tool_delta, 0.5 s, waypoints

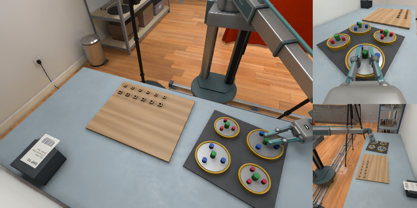R 364 581 321, -96 26 -10, -10 0 100, 17. Base. Camera 633, -5 75 66, 100 7 0

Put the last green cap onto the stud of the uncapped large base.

R483499504500498500483 B500501500
